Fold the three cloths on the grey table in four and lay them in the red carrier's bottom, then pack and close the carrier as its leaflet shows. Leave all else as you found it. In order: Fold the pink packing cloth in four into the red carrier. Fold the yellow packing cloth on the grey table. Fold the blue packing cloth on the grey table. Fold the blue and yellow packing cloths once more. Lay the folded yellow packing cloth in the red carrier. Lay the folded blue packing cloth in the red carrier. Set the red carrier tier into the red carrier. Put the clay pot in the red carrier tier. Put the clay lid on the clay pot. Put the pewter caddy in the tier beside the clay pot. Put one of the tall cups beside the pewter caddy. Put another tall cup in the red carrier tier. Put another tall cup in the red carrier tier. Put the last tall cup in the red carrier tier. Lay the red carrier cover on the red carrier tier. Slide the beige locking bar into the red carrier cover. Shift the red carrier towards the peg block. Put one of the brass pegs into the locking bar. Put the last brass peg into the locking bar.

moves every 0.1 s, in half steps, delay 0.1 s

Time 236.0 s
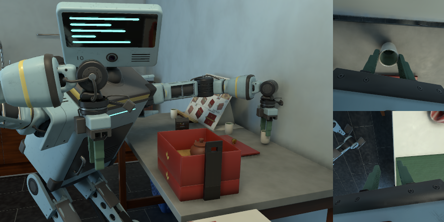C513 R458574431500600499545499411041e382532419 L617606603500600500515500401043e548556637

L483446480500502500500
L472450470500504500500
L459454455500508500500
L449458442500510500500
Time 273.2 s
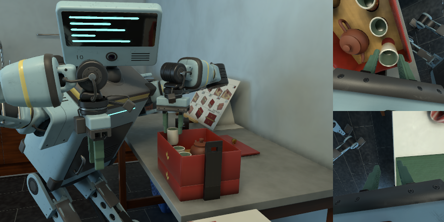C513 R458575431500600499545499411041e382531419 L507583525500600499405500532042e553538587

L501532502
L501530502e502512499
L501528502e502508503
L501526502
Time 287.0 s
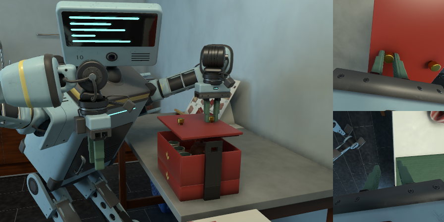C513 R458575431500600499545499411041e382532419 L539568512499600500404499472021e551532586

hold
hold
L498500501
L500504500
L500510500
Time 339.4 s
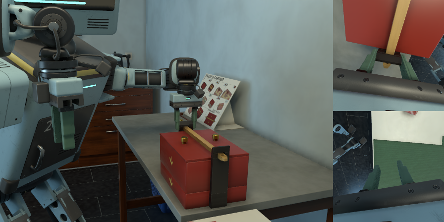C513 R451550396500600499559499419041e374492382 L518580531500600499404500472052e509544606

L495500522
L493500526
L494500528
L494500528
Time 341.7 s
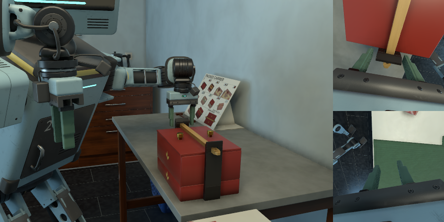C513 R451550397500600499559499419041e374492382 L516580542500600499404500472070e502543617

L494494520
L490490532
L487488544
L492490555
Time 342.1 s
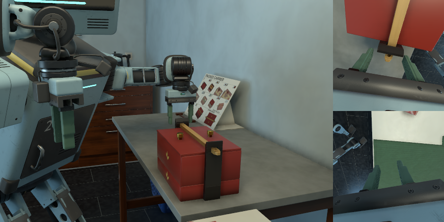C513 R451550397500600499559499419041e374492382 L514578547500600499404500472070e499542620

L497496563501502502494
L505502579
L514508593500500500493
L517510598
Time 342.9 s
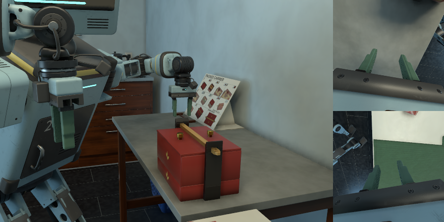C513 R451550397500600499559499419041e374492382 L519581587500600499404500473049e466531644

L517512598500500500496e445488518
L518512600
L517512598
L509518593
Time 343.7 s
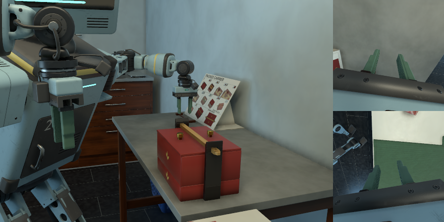C513 R451550397500600499559499419041e374492382 L524588626500600500404500473042e450526648

L500524585500500500497e485504502
L501524587e491502501
L501524587e496502500
L500526585e503506501
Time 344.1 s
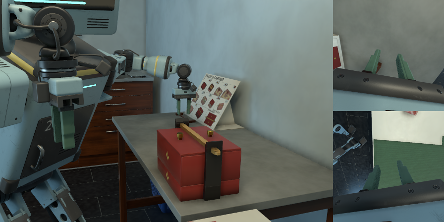C513 R451550397500600499559499419041e374492382 L524593645500600499404500473039e447526648

L500524585
L500526585
L499524584502498499497
L499518569
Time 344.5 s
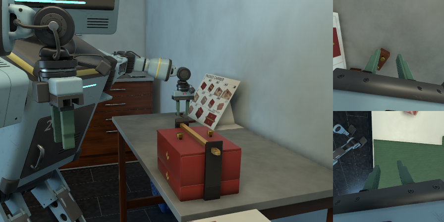C513 R451550397500600499559499419041e374492382 L524599663500600499404500473038e449527648

L500514549500500500500
L502508525
L500502507
hold
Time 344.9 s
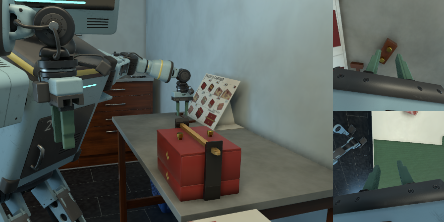C513 R451550397500600499559499419041e374492382 L524601672500600499404500473036e452529648

hold
L498506501
L497516502500500500496
L498524504
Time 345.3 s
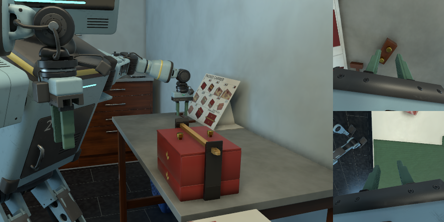C513 R451550397500600499559499419041e374492382 L523602673500600499404500473036e452529648

L496530505500500500497
L497534502
L498532501
L500526500
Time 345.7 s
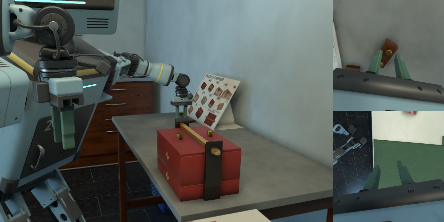C513 R451550397500600499559499419041e374492382 L523609673500600499404500473030e453530648

L500518500
L500510500
hold
hold
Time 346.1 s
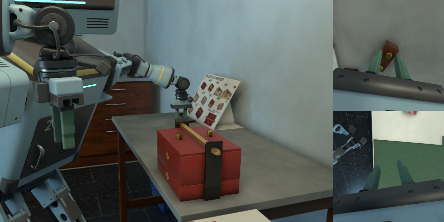C513 R451550397500600499559499419041e374492382 L523612673500600499404500473030e455531648

hold
L500500500500500500470
hold
hold
hold
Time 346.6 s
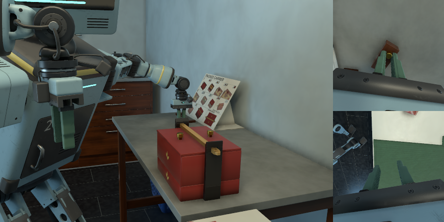C513 R451550397500600499559499419041e374492382 L523612673500600499404500473013e455531648

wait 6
L500498500
L500496500
L500492500
L500490500
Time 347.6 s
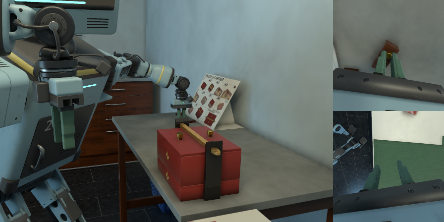C513 R451550397500600499559499419041e374492382 L523612673500600499404500473012e455531648

L500490500
L499490498
L499488498
L500484500
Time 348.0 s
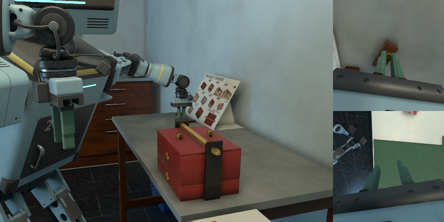C513 R451550397500600499559499419041e374492382 L523609673500600499404500473012e454530648

L500480500
L498480501
L500480500
L500482500
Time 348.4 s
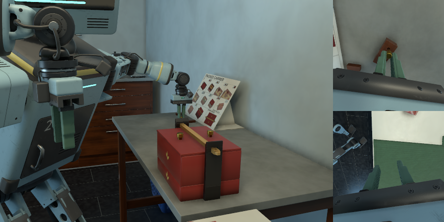C513 R451550397500600499559499419041e374492382 L522605673500600499404500473012e453529648

L500484500e494504502
L500488500
hold
hold
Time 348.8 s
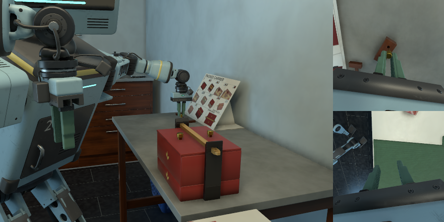C513 R451550397500600499559499419041e374492382 L522602673500600499404500473012e451529648

hold
L500490493
L500478481
L499464468
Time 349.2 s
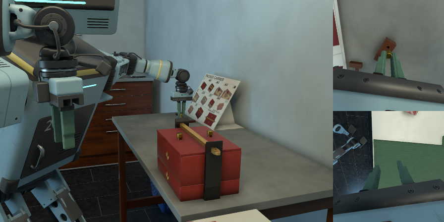C513 R451549397500600499559499419041e374492382 L523601672500600499404500473012e451529648

L498456459
L499454446
L497458436
L497464421
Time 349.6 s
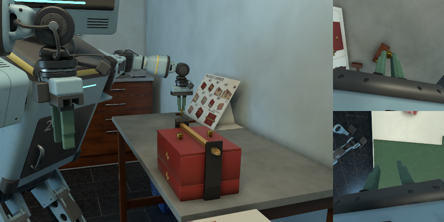C513 R451550397500600499559499419041e374492382 L522592662500600500404500473012e447526649

L498466414
L496468408e496500500
L496470408
L498470407500500500500
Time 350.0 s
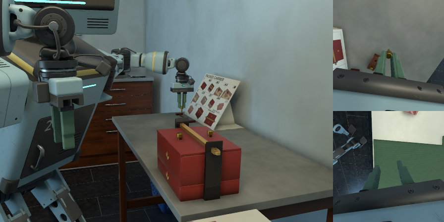C513 R451550397500600499559499419041e374492382 L521583641500600500404500473012e444524649

L498468407
L498468407
L498468407
L498470407e536514496
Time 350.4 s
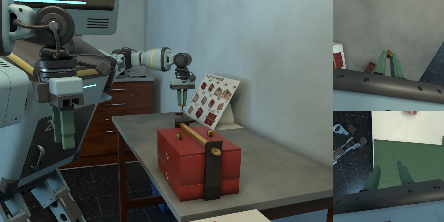C513 R451550397500600499559499419041e374492382 L521576620500600500404500473012e448524648

L498470407e542516495
L498468407e551518491
L496470408
L497472409
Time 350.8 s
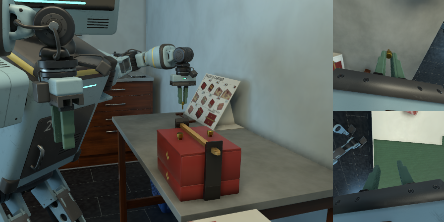C513 R451549397500600499559499419041e374492382 L520570603500600500404500473012e456527647

L497478412
L494486416
L492492420
L491498423
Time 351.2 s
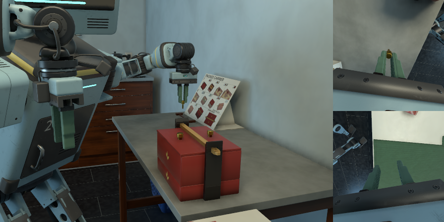C513 R451550397500600499559499419041e374492382 L519566584500600500404500473012e470531642

L492500424
L492500424
L492498424
L492498424
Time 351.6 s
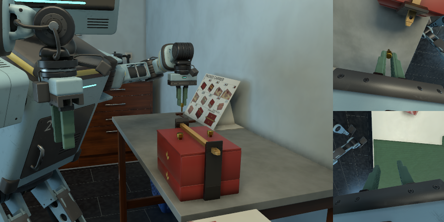C513 R451550397500600499559499419041e374492382 L517566567500600500404500473012e484536635

L492498424e562512444
L493500429e554506447
L493502436e544498453
L494510454e530498465
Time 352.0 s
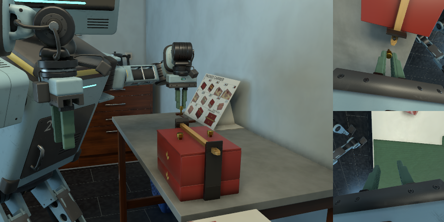C513 R451550397500600499559499419041e375492382 L515566551500600500404500473012e497539623

L498516475
L499518491
L499514498
hold
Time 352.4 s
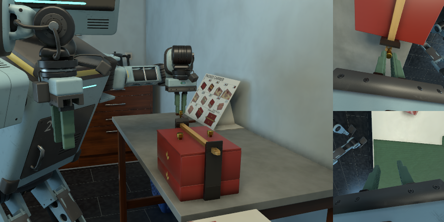C513 R451549397500600499559499419041e374492382 L514569546500600499404500473012e501540618

L500502500
hold
hold
L500504500
L500506500
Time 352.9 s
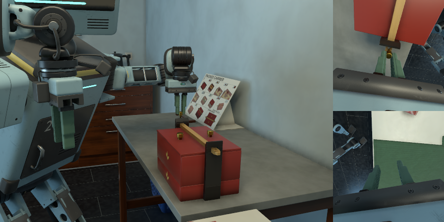C513 R451550397500600499559499419041e374492382 L514570546500600499404500473012e501540619

L500508500
L499510498
L499512498
L500510500
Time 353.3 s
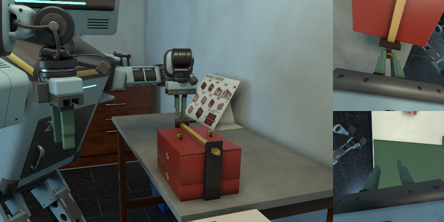C513 R451550397500600499559499419041e374492382 L514572546500600499404500473012e501541619

L501508502
hold
L500502500
hold
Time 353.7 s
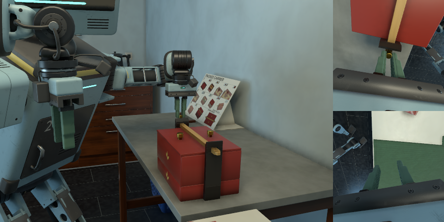C513 R451550397500600499559499419041e374492382 L514573546500600499404500473012e500541619

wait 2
L500502500
L500504500
L500508500
L500510500
L500512500
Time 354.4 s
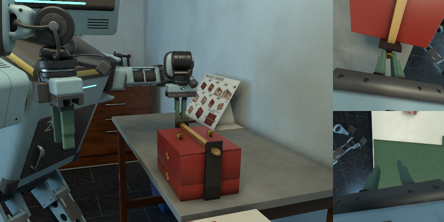C513 R451550397500600499559499419041e374492382 L514574546500600499404500473012e500541619

L500512500
L500510500
L500508500
L500506500
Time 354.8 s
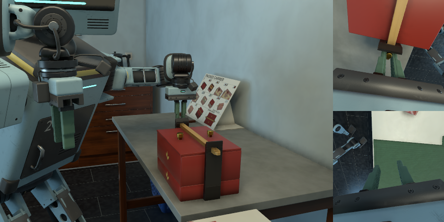C513 R451550397500600499559499419041e374492382 L514576546500600499404500473012e500542620

L500506500
hold
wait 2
L500510500
L500512500
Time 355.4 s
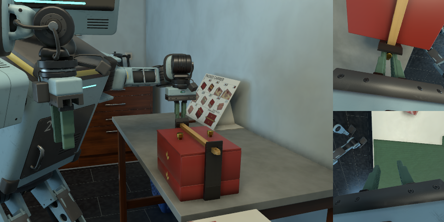C513 R451550397500600499559499419041e374492382 L514577546500600499404500473012e500542620

L500514500
L500518500
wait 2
L500512500
L500506500
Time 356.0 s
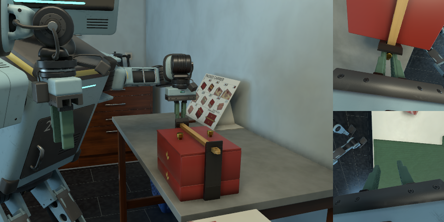C513 R451550397500600499559499419041e374492382 L514577546500600499404500473012e500542620

L500500500
L500496500
L500496500
hold
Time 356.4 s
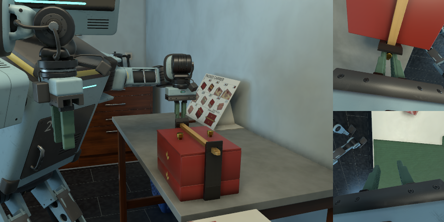C513 R451550397500600499559499419041e374493382 L514577546500600499404500473012e500542620

L500498500
hold
hold
L500502500
hold
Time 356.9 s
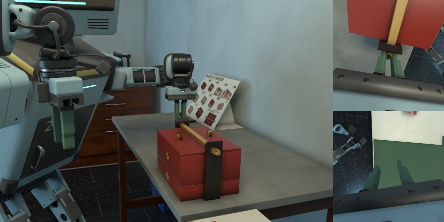C513 R451549397500600499559499419041e374492382 L514576546500600499404500473012e500542620

L500506500
L500508500
L500508500
L500512500
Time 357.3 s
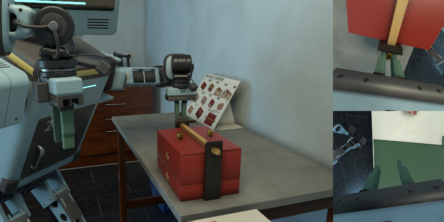C513 R451549397500600499559499419041e374492382 L514577546500600499404500473012e500542620

L500514500
L500518500
L500522500
L500526500
L500528500
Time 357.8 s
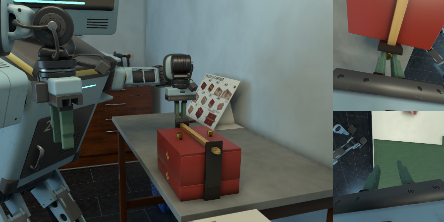C513 R451550397500600499559499419041e374492382 L514577546501600499404500473012e499542620

L500528500
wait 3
L498520501
L498516501
L498510501
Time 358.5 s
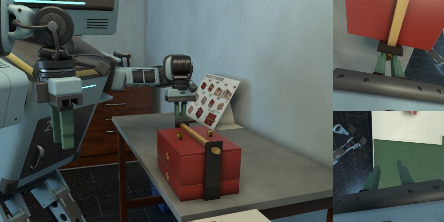C513 R451550397500600499559499419041e374492382 L514578546501600499404500472013e499543620

L500506500
L500500500
L498494501
L500492500
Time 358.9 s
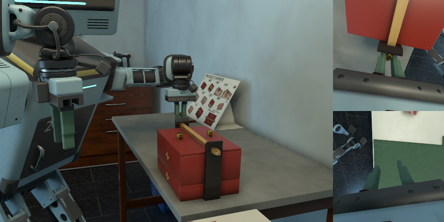C513 R451550397500600499559499419041e374493382 L514577546500600499404500473013e500543620

L500492500
hold
hold
hold
L500504500
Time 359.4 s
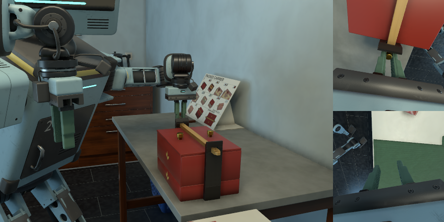C513 R451549397500600499559499419041e374492382 L514576546500600499404500473013e500542620

L500506500
L500508500
L500506500
L500504500
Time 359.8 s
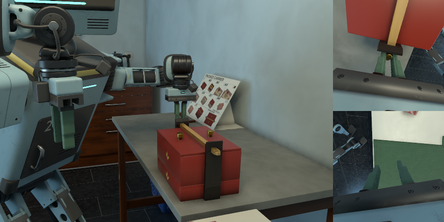C513 R451549397500600499559499419041e374492382 L514578546500600499404500473013e500543620

hold
hold
L500500500502500499517
hold
L500500500500500500500
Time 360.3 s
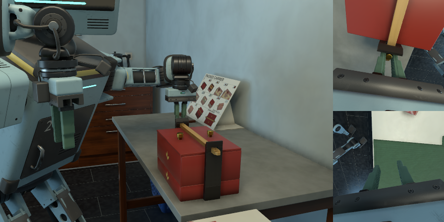C513 R451549397500600499559499419041e374492382 L514578546500600500404500473021e500543620

hold
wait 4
L500494500
L498486501
L499476503
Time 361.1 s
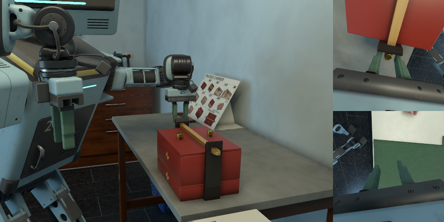C513 R451550397500600499559499419041e374492382 L514577546500600500404500473030e500543620

L499470506
L501470516
L502476529
L504484552
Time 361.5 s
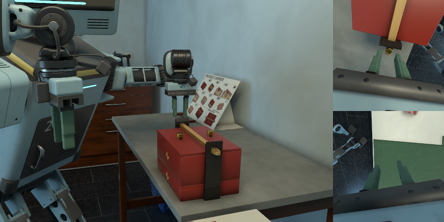C513 R451550396500600499559499419041e374492382 L514571548500600500404500473030e500541620

L506492570
L507498578
L507502583
L510510591
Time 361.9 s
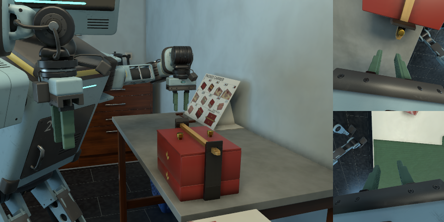C513 R451550397500600499559499419041e374493382 L516569561500600500404500473030e489538631

L513518596
L514522597
L514522597500500500500
L514522597e428482529
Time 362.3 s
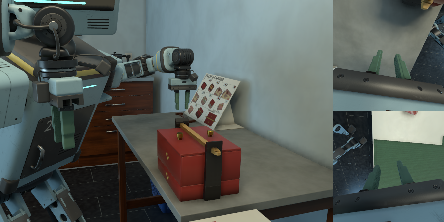C513 R451550397500600499559499419041e374493382 L518573582500600500404500473030e471532642

L515522599
L515522599
L513524599
L512522597
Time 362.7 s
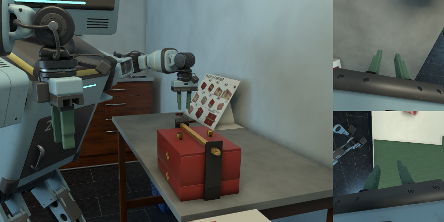C513 R451550397500600499559499419041e374492382 L522578606500600499404500473030e455527647

L511522595
L507524593e474498504
L502528589
L500528585
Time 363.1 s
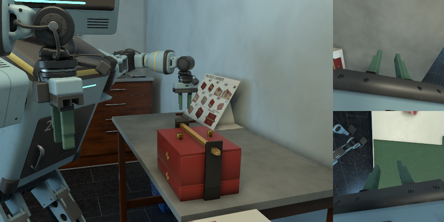C513 R451550397500600499559499419041e374492382 L524583627500600500404500473030e449526648

L500528585
L500528585
L500528585
L498528587
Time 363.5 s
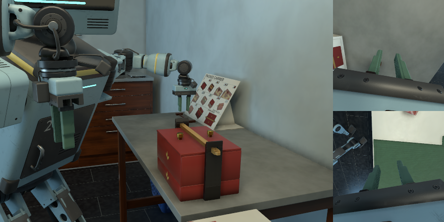C513 R451550397500600499559499419041e374492382 L524590645500600500404500473030e447525648

L498528587500500500500e503512501
L500528585
L501528584
L500528585
